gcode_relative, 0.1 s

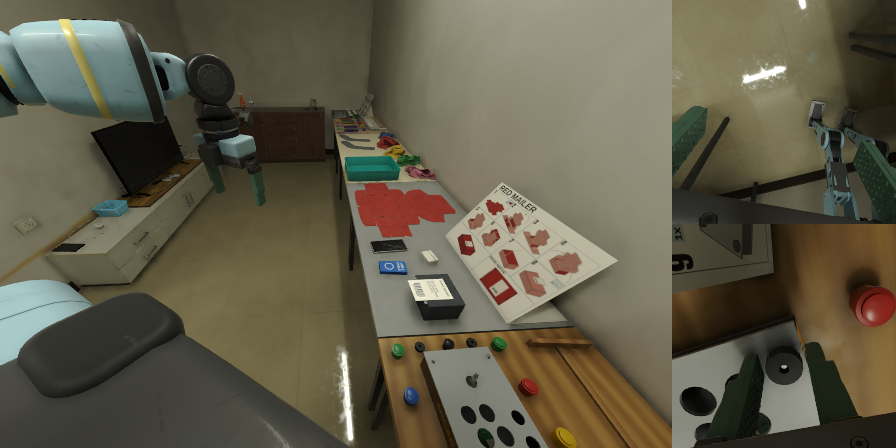R 254 -181 69, 0 0 -100, -44 90 0, 33. L 419 424 414, 0 0 -100, 0 -100 0, 110. Base. Camera 129 39 648, 72 37 -59, 45 -89 0

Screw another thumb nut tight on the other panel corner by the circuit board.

T1 G91 G1 X-0.4 Y-0.3 Z-0.1 A0.0 B0.0 C12.7 S32.5
